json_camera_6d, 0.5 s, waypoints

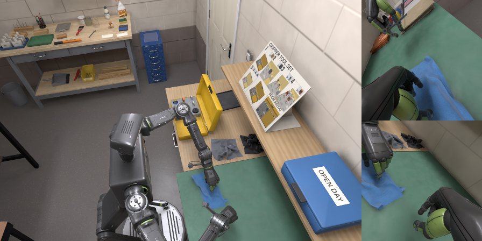R 231 512 1266, -4 60 80, 76 -51 42, 4, tips 15 33 125, 16 62 126, 6 44 74, -10 41 66, -21 39 60. L 176 406 1470, 5 66 75, -37 -68 63, 32, tips 15 -14 124, 15 -79 125, 6 -44 74, -9 -40 66, -22 -39 60. Base. Camera 1397, -6 -68 -73
{"right": {"position": [0.231, 0.512, 1.266], "rotation": [-0.653, -0.621, 0.432, 0.756, -0.505, 0.416], "gripper": 0.004, "thumb": [0.015, 0.033, 0.125], "index": [0.016, 0.062, 0.126], "middle": [0.006, 0.044, 0.074], "ring": [-0.010, 0.041, 0.066], "little": [-0.021, 0.039, 0.060]}, "left": {"position": [0.176, 0.406, 1.470], "rotation": [-0.929, 0.308, -0.206, -0.367, -0.684, 0.631], "gripper": 0.032, "thumb": [0.015, -0.014, 0.124], "index": [0.015, -0.079, 0.125], "middle": [0.006, -0.044, 0.074], "ring": [-0.009, -0.040, 0.066], "little": [-0.022, -0.039, 0.060]}, "base": [0.000, 0.000, 0.000]}

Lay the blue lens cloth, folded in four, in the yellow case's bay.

{"right": {"position": [0.231, 0.511, 1.266], "rotation": [-0.653, -0.621, 0.432, 0.756, -0.505, 0.416], "gripper": 0.005, "thumb": [0.015, 0.033, 0.125], "index": [0.015, 0.061, 0.126], "middle": [0.006, 0.044, 0.075], "ring": [-0.010, 0.040, 0.067], "little": [-0.021, 0.039, 0.060]}, "left": {"position": [0.179, 0.422, 1.486], "rotation": [-0.929, 0.309, -0.206, -0.367, -0.684, 0.630], "gripper": 0.032, "thumb": [0.015, -0.015, 0.124], "index": [0.015, -0.079, 0.126], "middle": [0.006, -0.044, 0.074], "ring": [-0.009, -0.040, 0.066], "little": [-0.021, -0.039, 0.060]}, "base": [0.000, 0.000, 0.000]}
